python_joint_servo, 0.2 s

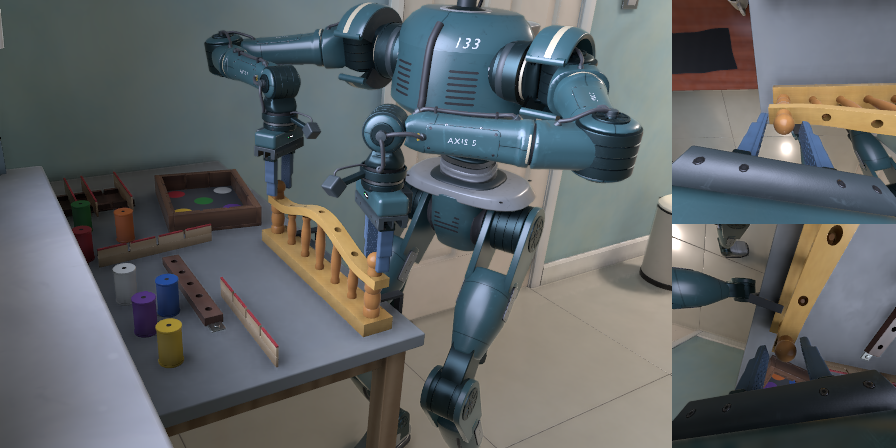R joints 76 60 -84 132 81 -90 149, 331 -210 125, 0 0 -100, 98 21 0, 44. L joints 83 34 -87 99 85 -90 -150, 458 124 130, -1 0 -100, -57 -82 1, 44. Torso joints 358. Base. Camera 1214 630 586, -72 -56 -41, -63 77 5
right.servo_j([1.328, 1.054, -1.460, 2.308, 1.415, -1.573, 2.608])
right.gripper.move(0.044)
left.servo_j([1.449, 0.601, -1.521, 1.734, 1.483, -1.571, -2.621])
left.gripper.move(0.044)
torso.move(0.358)
base.move(0.000, 0.000, 0.000)

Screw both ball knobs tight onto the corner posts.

right.servo_j([1.388, 1.078, -1.399, 2.340, 1.517, -1.632, 2.620])
left.servo_j([1.497, 0.618, -1.481, 1.763, 1.540, -1.631, -2.615])
